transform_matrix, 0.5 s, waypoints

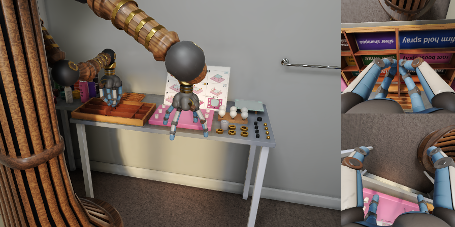R 409 -458 96, 0 0 -100, 0 100 0, 195, tips 0 -110 179, 109 0 179, 0 109 179, -109 0 179. L 476 79 71, -2 -3 -100, -89 45 1, 4, tips 0 12 178, 13 -1 177, 1 -12 177, -12 1 177. Base. Camera -559 -1001 653, 77 50 -40, 55 -84 2
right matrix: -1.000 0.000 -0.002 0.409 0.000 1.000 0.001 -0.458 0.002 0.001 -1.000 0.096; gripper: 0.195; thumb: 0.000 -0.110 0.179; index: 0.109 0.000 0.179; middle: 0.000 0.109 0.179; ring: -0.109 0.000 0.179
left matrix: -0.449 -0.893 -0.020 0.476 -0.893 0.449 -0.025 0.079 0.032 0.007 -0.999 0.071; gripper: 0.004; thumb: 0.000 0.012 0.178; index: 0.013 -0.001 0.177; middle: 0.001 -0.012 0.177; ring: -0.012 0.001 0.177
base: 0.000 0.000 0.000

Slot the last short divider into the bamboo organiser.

right matrix: -1.000 0.000 -0.001 0.409 0.000 1.000 0.002 -0.458 0.001 0.002 -1.000 0.096
left matrix: -0.448 -0.893 -0.030 0.477 -0.893 0.449 -0.028 0.081 0.038 0.014 -0.999 0.061; gripper: 0.000; thumb: 0.002 -0.011 0.162; index: -0.021 0.014 0.150; middle: -0.005 0.015 0.158; ring: 0.016 -0.008 0.157
